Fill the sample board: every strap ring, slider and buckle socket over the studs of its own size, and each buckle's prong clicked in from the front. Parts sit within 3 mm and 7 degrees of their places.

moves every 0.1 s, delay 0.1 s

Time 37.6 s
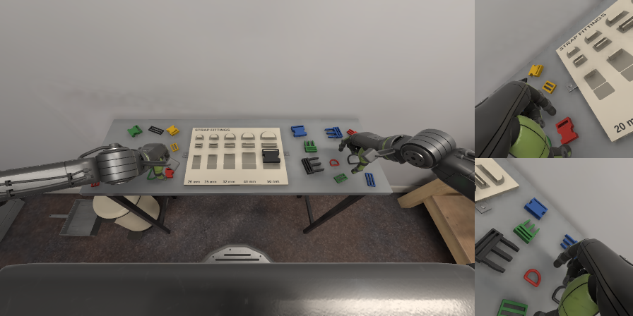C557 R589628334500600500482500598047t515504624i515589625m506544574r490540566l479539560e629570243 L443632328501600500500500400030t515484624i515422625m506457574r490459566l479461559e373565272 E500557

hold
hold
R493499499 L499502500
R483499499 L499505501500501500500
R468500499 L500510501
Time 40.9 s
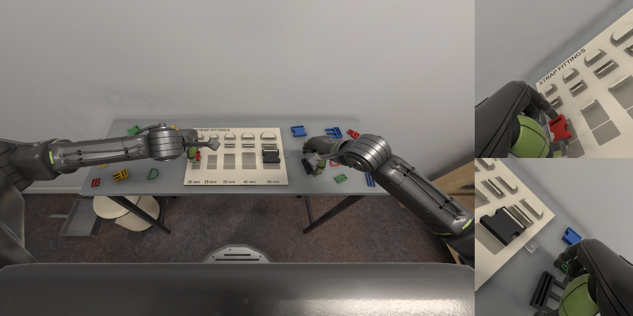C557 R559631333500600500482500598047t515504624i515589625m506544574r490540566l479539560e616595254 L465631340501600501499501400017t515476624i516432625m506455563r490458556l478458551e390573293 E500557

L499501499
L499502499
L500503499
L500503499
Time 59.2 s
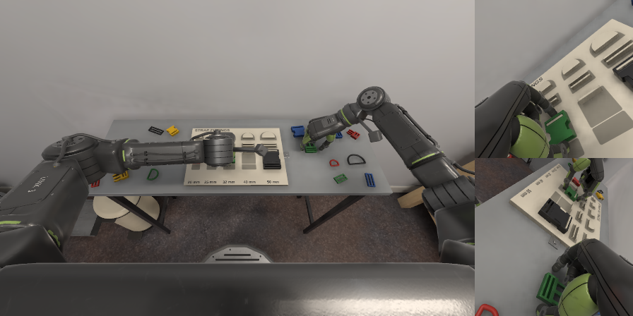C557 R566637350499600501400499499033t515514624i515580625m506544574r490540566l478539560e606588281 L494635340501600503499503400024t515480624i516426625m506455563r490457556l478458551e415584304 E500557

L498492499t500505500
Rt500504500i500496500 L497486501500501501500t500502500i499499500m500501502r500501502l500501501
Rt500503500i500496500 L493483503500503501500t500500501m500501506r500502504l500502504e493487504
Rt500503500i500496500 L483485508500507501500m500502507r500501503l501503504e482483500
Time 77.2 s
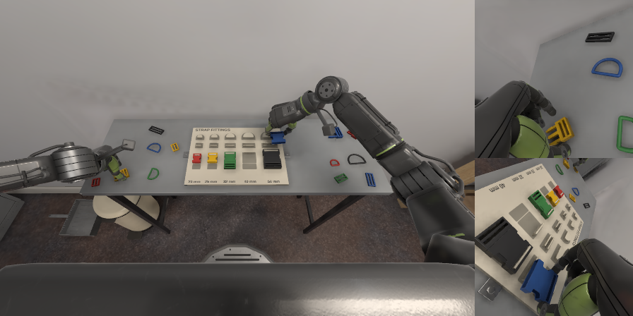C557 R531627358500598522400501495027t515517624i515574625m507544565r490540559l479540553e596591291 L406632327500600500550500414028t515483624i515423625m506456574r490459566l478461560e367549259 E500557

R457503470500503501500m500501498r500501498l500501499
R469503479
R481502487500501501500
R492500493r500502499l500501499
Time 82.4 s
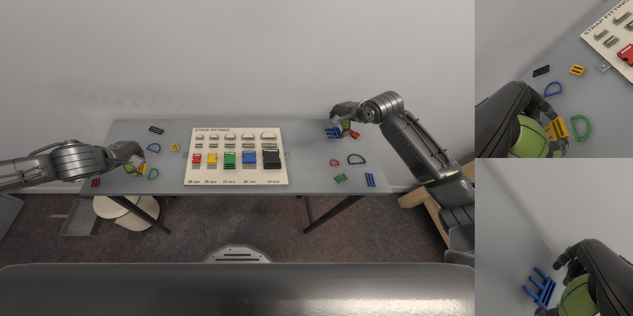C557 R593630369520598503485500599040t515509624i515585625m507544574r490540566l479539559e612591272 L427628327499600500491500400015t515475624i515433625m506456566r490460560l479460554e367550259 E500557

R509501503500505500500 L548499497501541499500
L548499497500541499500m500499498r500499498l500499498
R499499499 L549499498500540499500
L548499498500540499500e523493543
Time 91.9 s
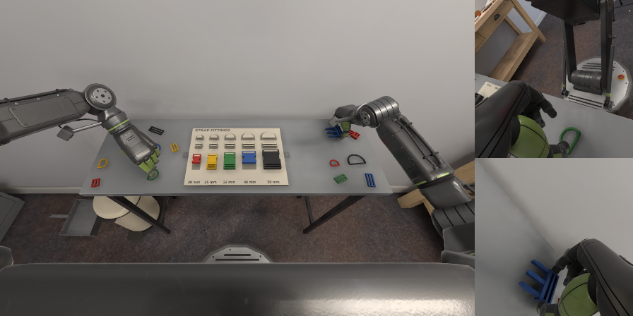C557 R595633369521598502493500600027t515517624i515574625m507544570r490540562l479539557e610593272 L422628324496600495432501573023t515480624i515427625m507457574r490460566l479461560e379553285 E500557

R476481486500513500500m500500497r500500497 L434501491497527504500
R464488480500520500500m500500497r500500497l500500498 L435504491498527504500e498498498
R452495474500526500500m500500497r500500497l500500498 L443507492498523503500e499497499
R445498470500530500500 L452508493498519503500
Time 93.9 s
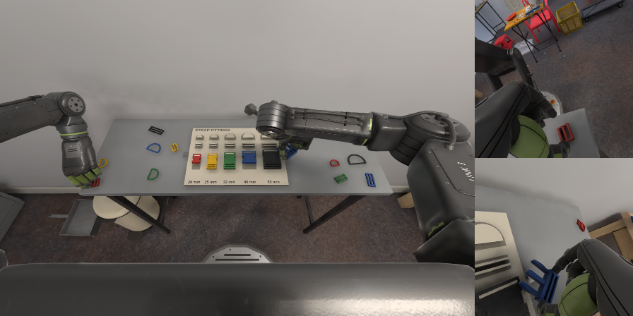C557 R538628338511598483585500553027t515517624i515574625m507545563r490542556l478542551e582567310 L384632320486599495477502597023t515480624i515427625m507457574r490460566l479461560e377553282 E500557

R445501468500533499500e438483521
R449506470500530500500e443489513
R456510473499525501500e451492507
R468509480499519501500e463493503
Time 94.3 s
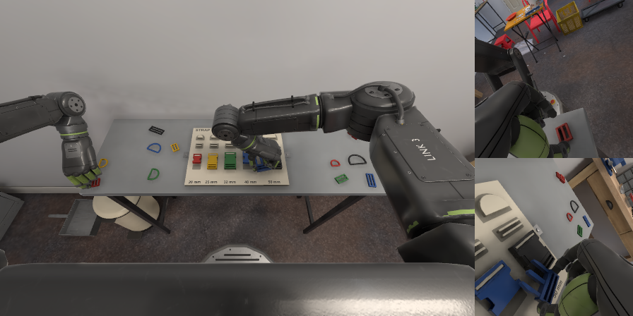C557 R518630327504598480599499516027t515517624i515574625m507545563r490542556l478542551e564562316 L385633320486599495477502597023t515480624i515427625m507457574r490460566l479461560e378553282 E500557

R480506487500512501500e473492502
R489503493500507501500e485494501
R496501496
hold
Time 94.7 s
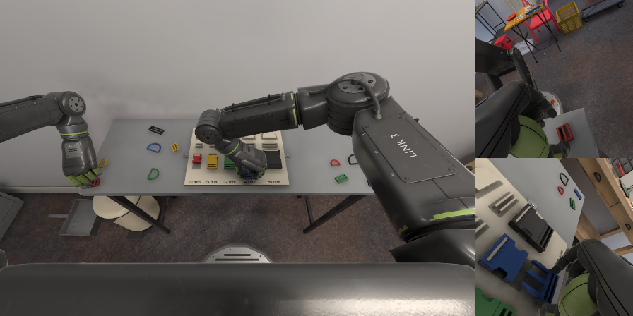C557 R510632322500598480600500499027t515517624i515574625m507545563r490542556l478542551e552558317 L385632320486599495477502597023t515480624i515427625m507457574r490460566l479461560e378553282 E500557

hold
hold
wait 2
R502499499 L502498499
L503498499
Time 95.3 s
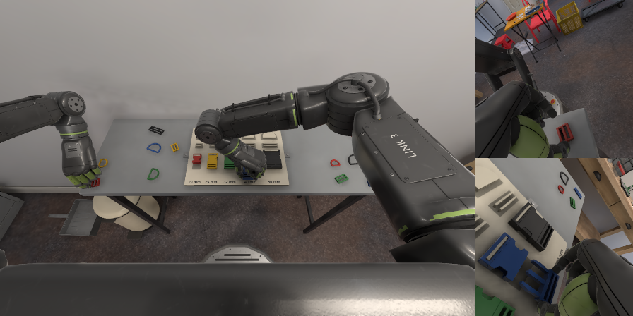C557 R510633322500598479600500499027t515517624i515574625m507545563r490542556l478542551e552558317 L385632320486599495477502597023t515480624i515427625m507457574r490460566l479461560e378553282 E500557

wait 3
Li500499500
Lt500504501i500494501
Lt500514502i500483502
Lt500525501i500475500
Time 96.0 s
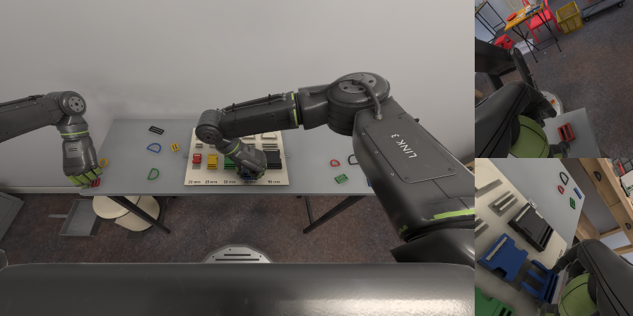C557 R510633322500598479600500500027t515517624i515574625m507545563r490542556l478542551e552558317 L385632320486599495477502597027t515482625i515423626m507457574r490460566l479461560e378553282 E500557

Lt500527498i501475497
Lt500519497
hold
hold
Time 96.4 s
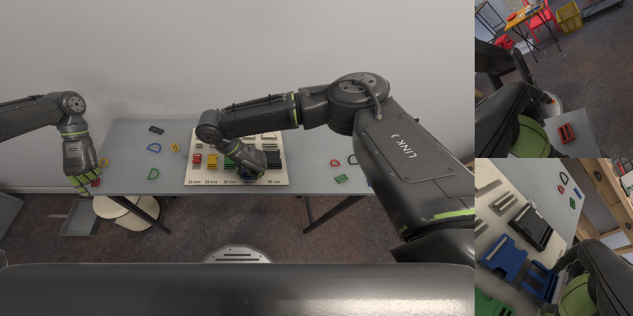C557 R510633322500598479600500500027t515517624i515574625m507545563r490542556l478542551e552558317 L385632320486599495477502597067t515509624i515397624m507457574r490460566l479461560e378553282 E500557

hold
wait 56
R501501500501500500500 Lt500491501i500515501
R501502501503500500500e494493501 Lt500488501i500518497
R501503501503500500500e492487501 Lt500486501i500516495
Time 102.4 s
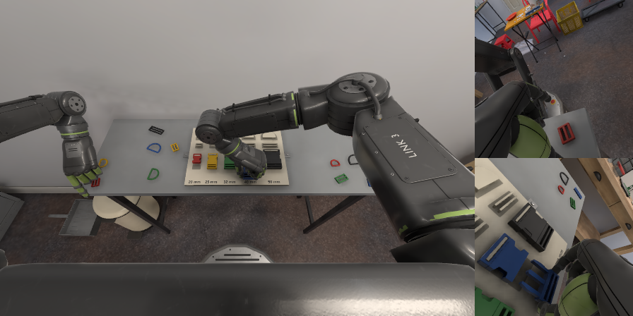C557 R510633322500598480600500500027t515517624i515574625m507545563r490542556l478542551e552557317 L385632320486599495477502597062t515508624i515403625m507457574r490460566l479461560e378553282 E500557

R501503501502500500500e493486500 Lt500489496i500514483
R501502503e494491500 Lt500489490i501512486
R501501505 Lt501487483i501510490
R501500507 Lt501490486i501503498
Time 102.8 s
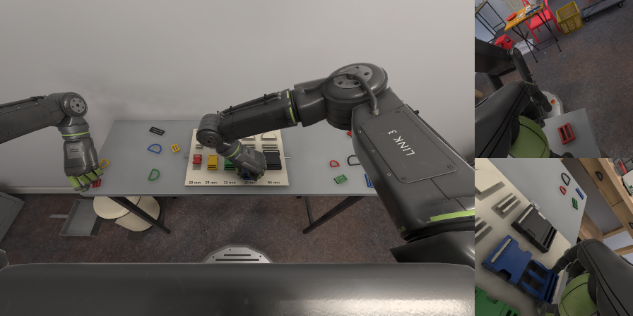C557 R510635323500599483600500500027t515517624i515574625m507545563r490542556l478542551e549554318 L385633320487599495477502597039t515493621i516422610m507457574r490460566l479461560e378553282 E500557

R501499510 Lt501489491i501505500
R501499510 Lt499500500i500502499
R501499510501500500500 Lt500496499i501507498m500500498r500499498l500500498
R501499511 Lt500496499i500501500m499500500r500499500l500499500
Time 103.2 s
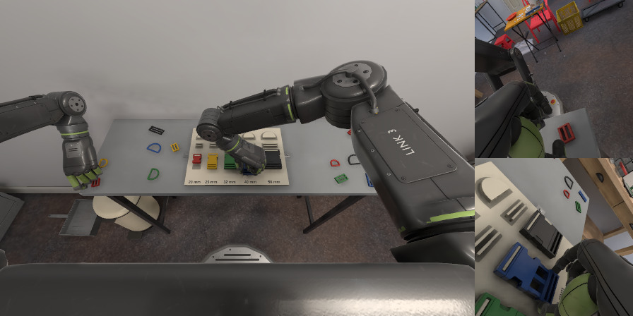C557 R510635328500599483600500500027t514517624i515574625m507545563r490542556l478542551e549554318 L385632320486599495477502597024t516482608i517428607m507457574r490460566l479461560e378553282 E500557

R501499510t502514498i502487498r500501499 Lt500499498l500500501
R501499505t501505500i501496500r500501500 Lt500500499i500500501m500500501r500500501l500500501
Rt500499500i500501500r500499500 Lt500498499i500504499m500500499r500500499l500500499
Rt500497500i500503500r500499500 Lt501500500i500501500m500500501r500501500l500500499
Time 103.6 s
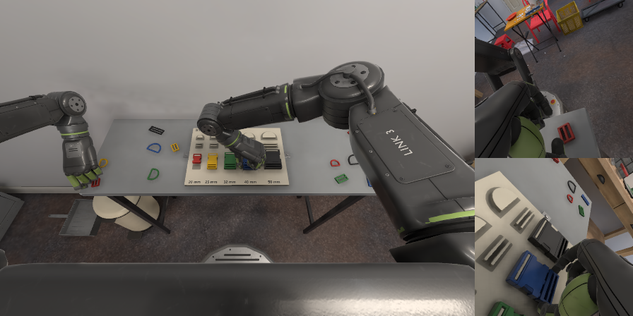C557 R510635332500599483600500499028t514517624i515575625m507545563r490543556l478542551e548554317 L385632320486599495477502597021t516480606i517429608m506457574r490459566l479461560e378553282 E500557

R501500499t500496500i500504500 Lt501495499i501503498m500500499r500500499l500500499
Ri500503500 Lt500499501i499497501m500500501r500500501l500500501
hold
Rt500498500 Li499497501
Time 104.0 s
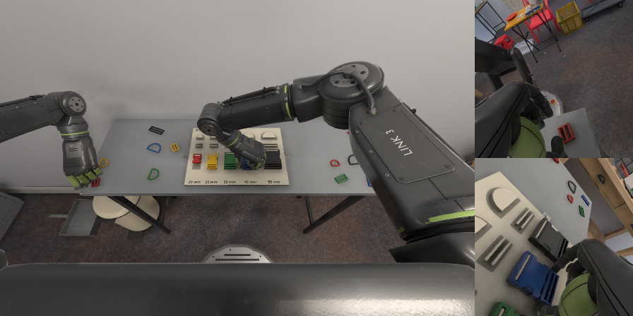C557 R510635332500599484600500500033t514513624i515579625m507545563r490542556l478542551e548554318 L385632320486599495477502597017t517476606i518432607m506457573r490460565l478461559e378553282 E500557

hold
R501499494t500498500i499501500
R500499488499499500500
R498499486498495500500
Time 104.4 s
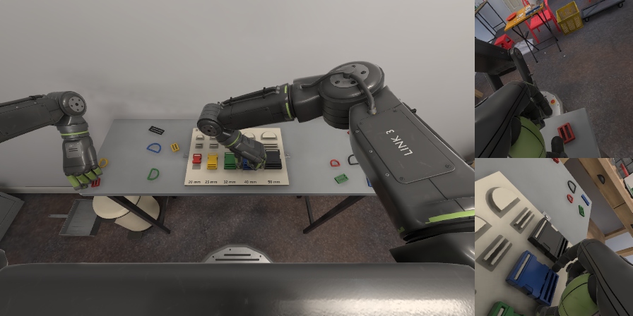C557 R510635330500599483600500500036t514512624i515580625m507545563r490542556l478542551e548554317 L385632320486599495477502597019t516477607i517429608m506457574r490460566l478461560e378553282 E500557

R495498486496491500500t500501500m500500501r500500501l500500501e498505499
R487498488497486500500e493513498
R481500490499483500500t501501500i501500500m500499505r500499504l501498503e487516497
R483500494500487500500m500500506l501498503e488513497
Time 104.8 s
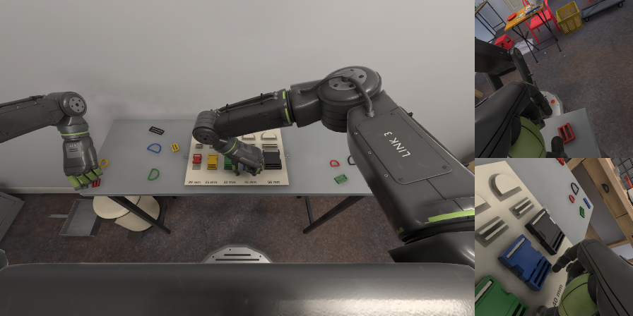C557 R506635325503598480599500516035t514512624i514580625m507545564r490542557l478541552e546558317 L385633320486599495477502597019t516477607i517429608m506457574r490460566l478461560e378553282 E500557

R490499499500492500500t501501500m500500506r500499506l500499503e491508498
R496499506m500500506l500499502e497510498
R500499511i500501500m500499505r500500504e500513498
R502499514l500500502e500510498
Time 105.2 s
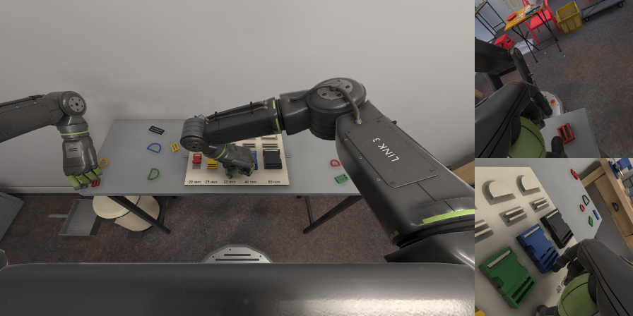C557 R502634326506598480596500526034t515513624i515580625m507544572r490540563l478539555e544563316 L385632320486599495477502597019t516477607i517429608m506457574r490460566l478461560e378553282 E500557

R501499515r500500502l500500502e497501499
R501499515e496496500
R502500514i503503500l500500502
R502499514i503504500
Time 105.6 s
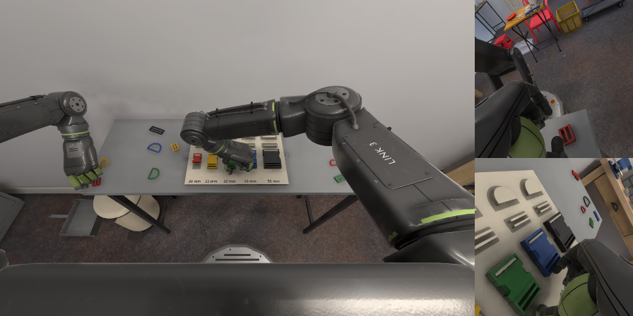C557 R501635330506597478597500525033t515513624i513578625m507543574r490540565l478539558e543564318 L385632321486599495477502597019t516477607i517429608m506457574r490460566l478461560e378553284 E500557

R502499512l501500502
R502499503i504505500
R503500494502499501500
R508500492501504501500
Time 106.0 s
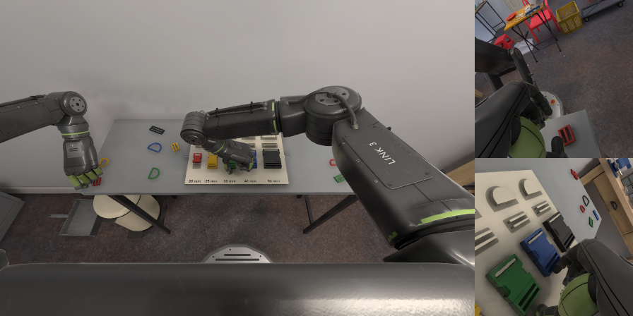C557 R502635328505598479597500524033t515513624i514579625m507543574r490540566l479539560e544564317 L385632320486599495477502597019t516477607i517429608m506457574r490460566l478461560e378553283 E500557

R514499494500510500500i503504501
R520499500500516500500e512492503
R521499505500518500500i500501501e510484504
R515499513500512500500i500499500e502484503
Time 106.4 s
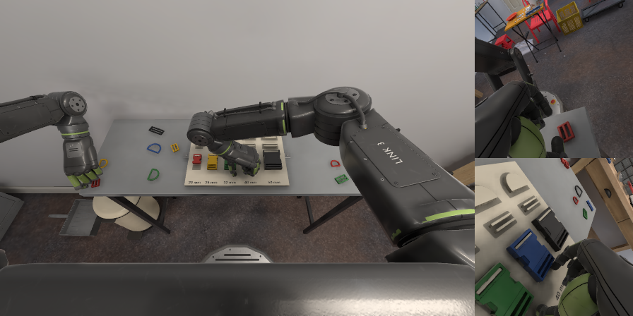C557 R508635326502598479600500507035t515513624i518583626m507543574r490540566l479539560e550561317 L385632320486599495477502597019t516477607i517429608m506457574r490460566l478461560e378553282 E500557

R505499517t500505500i498497500r500500501
R501499512
Ri498496500
R501499499t500504500i499495500
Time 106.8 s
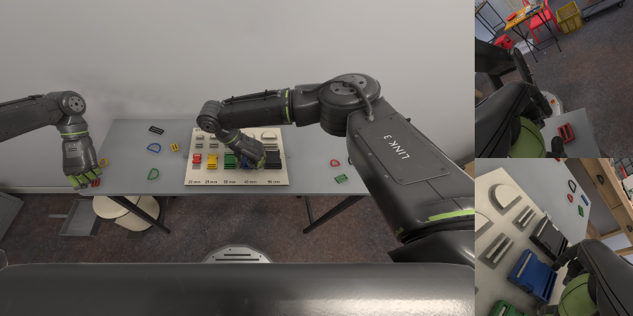C557 R510634332500598479600500500031t515516624i516581626m507543574r491540566l479539560e549559317 L385632320486599495477502597019t516477607i517429608m506457574r490460566l478461560e378553282 E500557

Ri500495500
Rt500499500i500499500
Rt500506499i500493499m500500499r500500499l500500499
Rt501513498i501487498m500500497r500500497l500500497
Rt501518497i502483497
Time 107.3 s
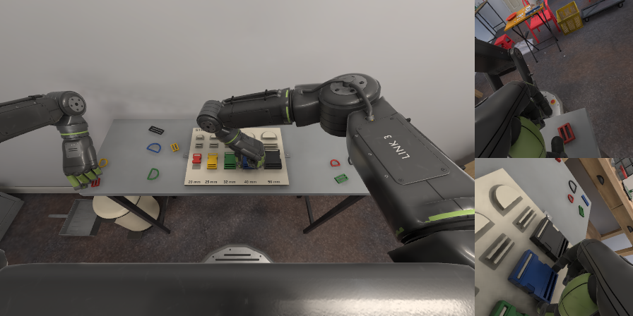C557 R510634332500598479600500500028t515517624i515578626m507543574r491540566l479539560e549559317 L385632320486599495477502597019t516477607i517429608m506457574r490460566l478461560e378553282 E500557

R501499497m500500497r500500497
R501499496t501518496i502482496m500500497r499500497l501500497
R501499496m500500497
Rm500500497r500500497
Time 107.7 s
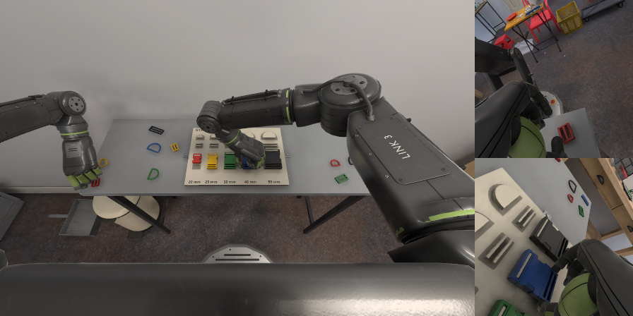C557 R510634331500598479600500500026t516519624i516576625m507544569r490540562l479539556e549559317 L385632320486599495477502597019t516477607i517429608m506457574r490460566l478461560e378553281 E500557

Ri501483497m500500497r500501497l500500498
R501499497500500500500
Rt499514498i501487498m500500498r500500498
Rt500505499i501496499m500500501r500499501l501500500 L500501498500501500500
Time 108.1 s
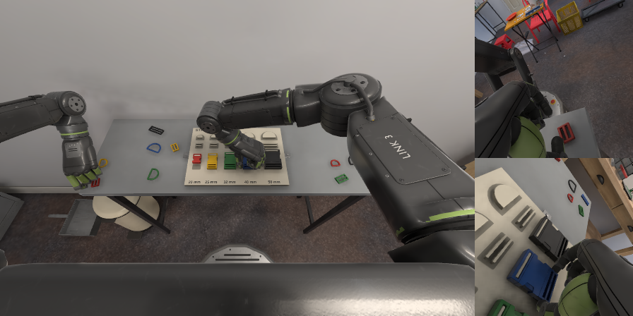C557 R510634331500598479600500500026t516519624i515576625m507544566r490541559l479539553e549559317 L385632320486599495477502597019t516477607i517429608m506457574r490460566l478461560e378553281 E500557

Rt500499500i500501500l500500501 L500505498
Rt500497500i500503500 L500511499
Rt500496500i500504500l500500501 L500515499
R501496499 L500518499
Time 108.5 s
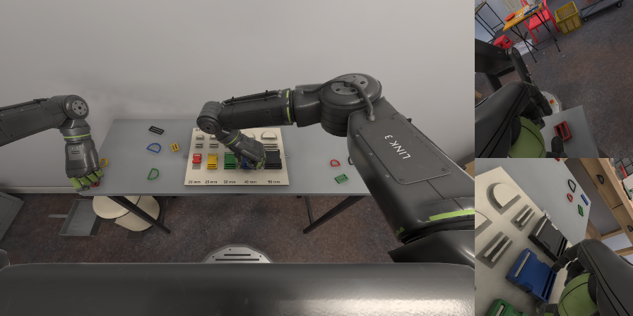C557 R510634331500598479600500500030t517516624i516579625m507544567r490540560l479539554e549559317 L385636320487599495478502598019t516477607i517429608m506457574r490460566l478461560e378554282 E500557

R501491500t500498500i500501500m500500501r500500501l501500501 L501517500
R504486501t499499500i499500500m500500504r500500502l500500502e502486501 L501512500
R509484502501499500500t498505500i499495500m500500507r500501506l500500505e504479502 L501507499t501495499i501505500
R519487505501496500500e512480502 Lt501495500
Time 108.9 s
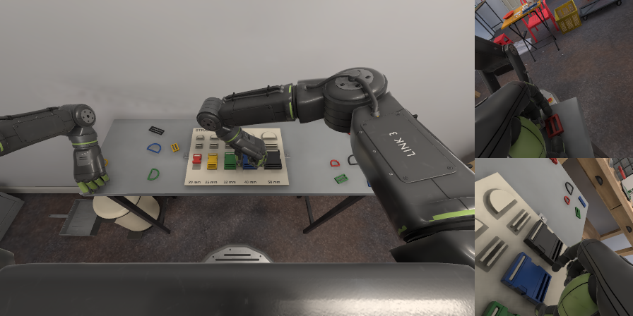C557 R511630332500598480600500500032t516514624i515580625m507543571r490540562l478539557e551554318 L385643320487599495478502598018t517476606i517430608m506457574r490460566l478461560e380558284 E500557

R531492509501493500500i500495500e523486501 Li501505500
R545495514502491500500e537487499 Li500505500
R555498518503489501500t501506499i501493499m500500497r500500498l500500498e545488496 Lt500501500i500501499
R561499520504488501500t500501500i500498500m499500500r500499500l501500500e549486492 Lt500499499i500503498m500500497r500500497l501500498
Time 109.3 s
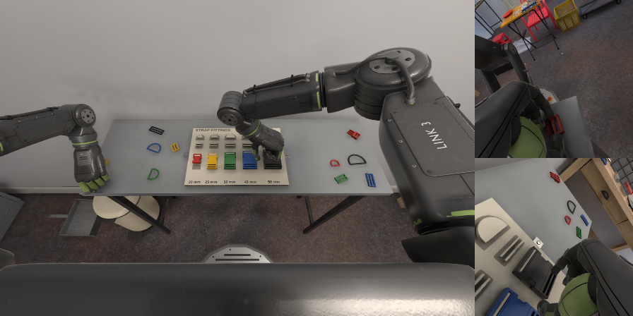C557 R529628338502599483599500514024t515520624i515574625m507544574r490541566l478539559e566547317 L385643320487599495478502598013t517474606i517434608m506457574r490460566l478461560e380558285 E500557

R563499520504487500500t500506499i500494499m500500498r500500498l501500499e549486488
R563499520504487500500t499498501i499503501m500500502r500500501l500500501e549487484 Lt500497500i501504499m500500497r500500497l501500497
R563499520503487501500l500500501e547489481 Lm500500497r500500497l501500497
R562499520503487501500t500496501e548497477 Lm500500497r500500497
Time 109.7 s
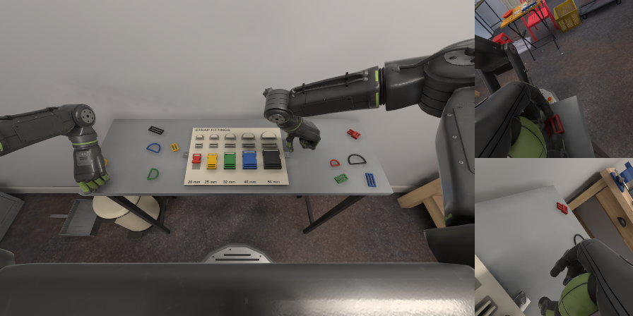C557 R553628346504599489595500531021t515522624i515572625m506543573r490540565l479539559e582542312 L385643320487599495478502598013t518473606i518434607m506457571r490460563l479461557e380558284 E500557

R562499519504487501500i500501500e548505473 Lm500500497r500500497l500500498
R562499520504488502500e546506469 L500500498m500500497r500500497l500500498
R563500520504488502500e542510467 L500498498
R563501520504487502500 L500494497m500500497r500499498l500499498
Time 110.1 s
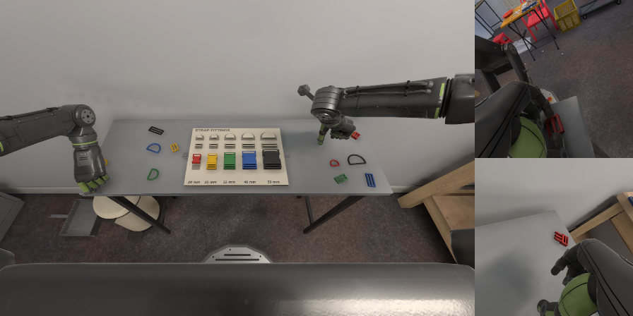C557 R584628357503600494586500550025t515519625i515574626m506543574r490540566l479539560e607544297 L384643320487599495478502598012t518473606i518434608m506457567r490460559l479461554e379558284 E500557

R562502520504487502500 L502488498
R554504518503489502500 L507481502500497500500
R545506515503491501500 L514477505500493500500m500499499r499499499l500499499e501491504
R531505511503494501500e508510490 L526482511500488500500e506492509
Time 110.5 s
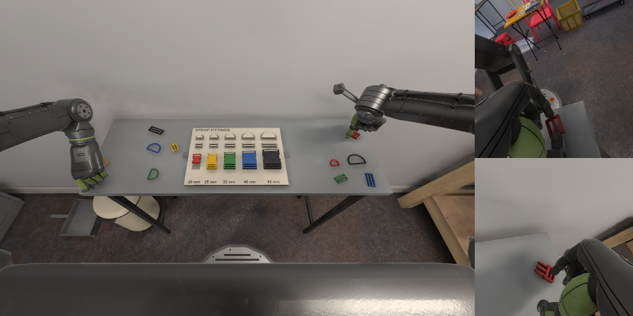C557 R605629364501600498577500563025t515519625i515574626m506543574r490540566l479539560e616546288 L386637321487599495475502597012t518473607i518434608m506457565r490459558l479460553e378556284 E500557

R518503506502497501500 L539488517500482501500
R508501503 L551494523500476501500
R502500501 L558498525501472501500
L561499527501471501500e519505520
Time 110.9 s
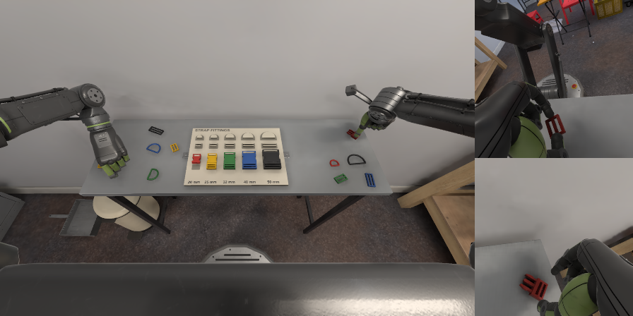C557 R613631366500600500574500567025t515519625i515574626m506543574r490540566l479539560e618549284 L409633330488599491443501582013t518473607i518434608m506456564r490458558l478459552e384556291 E500557

L563499527501470501500e520505521
L564499528501470501500e520505518
L563499527501470501500e520505517
L563500527501470501500e520504515
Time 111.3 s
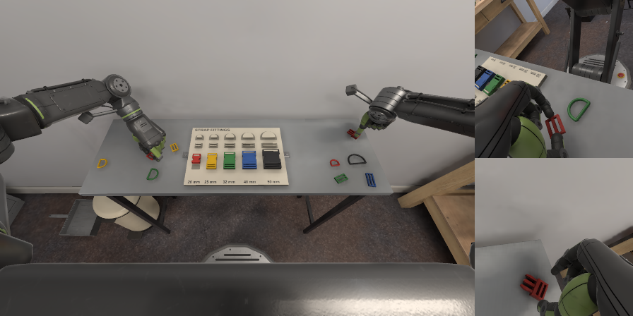C557 R613631366500600500575500567025t515519625i515574626m506543574r490540566l479539560e618549284 L433633340490599486416499554013t518473607i518434608m506456564r490458558l478459552e391558298 E500557

L561502527501470500500e521504515
L553504523501474500500
L544505519501478500500
L530504513501485500500
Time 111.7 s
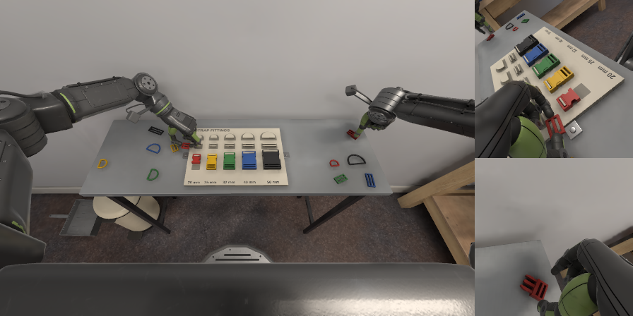C557 R613632366500600500575500567025t515519625i515574626m506543574r490540566l479539560e618549284 L461635351496598483401498512013t518473607i518434608m506456564r490458558l478459552e402560306 E500557

L518502508501491500500
L508501503501495500500
L501500500
hold
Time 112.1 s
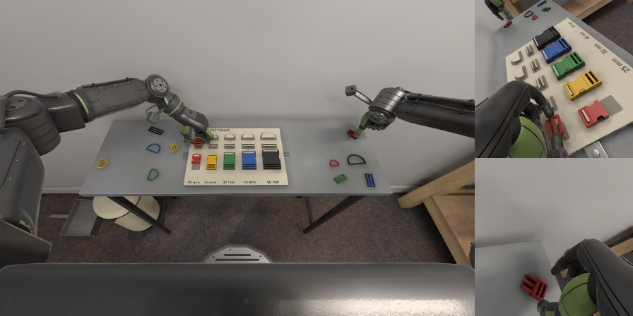C557 R613632366500600500575500567025t515519625i515574626m506543574r490540566l479539560e618549284 L466636354497598483400498503013t518473607i518434608m506456564r490458558l478459552e404561307 E500557

hold
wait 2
R498498499 L498499499
Lt499497498r500499500
L498499499
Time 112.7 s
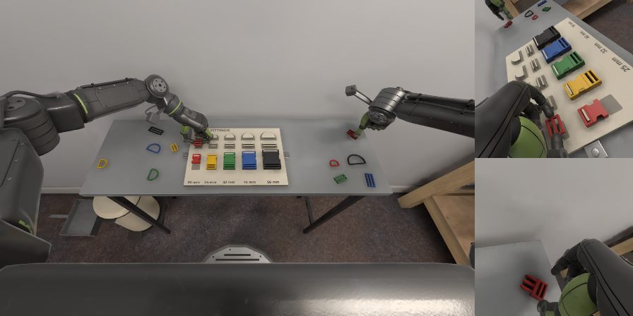C557 R612631366500600500575500567025t515519625i515574626m506543574r490540566l479539560e618549284 L466636354497599483400498503013t518473607i518434608m506456564r490458558l478459552e404561307 E500557

hold
hold
hold
L499500500500499500500
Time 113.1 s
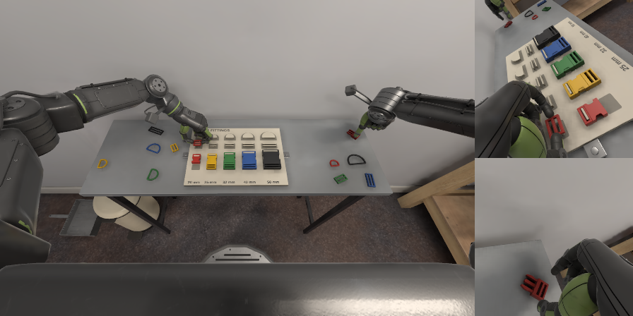C557 R612631366500600500575500567025t515519625i515574626m506543574r490540566l479539560e618549284 L465636354497599483400498503013t517473607i518434608m506456564r490458558l478459552e404561307 E500557

L499501500500498501500
L500502500500497501500
L500503500
L499503499499499500500
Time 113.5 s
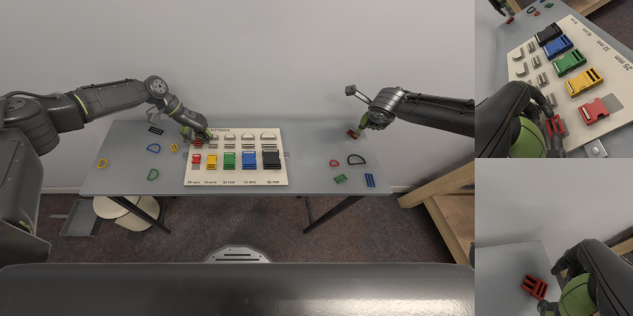C557 R612631366500600500575500567025t515519625i515574626m506543574r490540566l479539560e618549284 L465637354497599483400497500013t517473606i518434608m506456564r490458558l478459552e404561307 E500557

L499503499
L499503499
L499503499
L499503499
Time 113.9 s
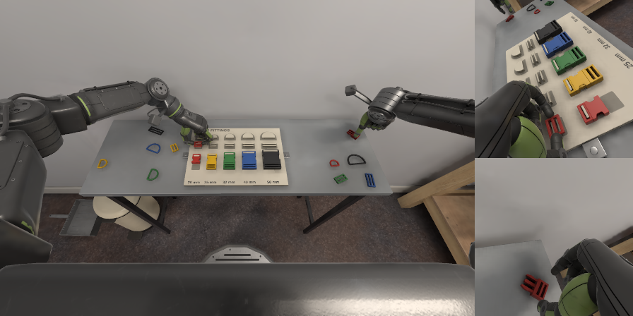C557 R612631366500600500575500567025t515519625i515574626m506543574r490540566l479539560e618549284 L465639354497598482400497499013t517473606i518434608m506456564r490458558l478459552e405563307 E500557

L499502499
hold
L500500499t500498498i500503499e502497501
hold
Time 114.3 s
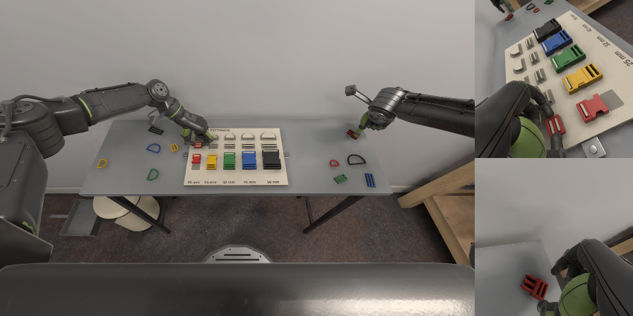C557 R612631366500600500575500567025t515519625i515574626m506543574r490540566l479539560e618549284 L465640354497598482400497499013t517473606i518434608m506456564r490458558l478459552e405563307 E500557

R499498499
Lt500497498i500505499
R498501499 Lt501494497i501508497
R498505499 L499501499i501507498
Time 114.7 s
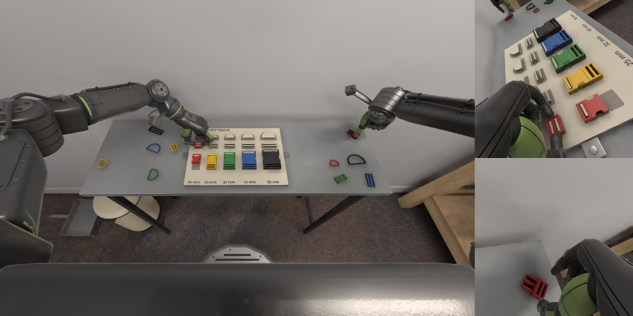C557 R612631366500600500575500567025t515519625i515574626m506543574r490540566l479539560e618549284 L465640354497598482400497499013t517472606i517434608m506456564r490458558l478459552e405562307 E500557

R499509499 Lt500498499i501502499
R499511499 L500501499t499501500i500499500
R499510499 L500500499t499503500i500497499
R499506499t500507500i500494500 L500499499
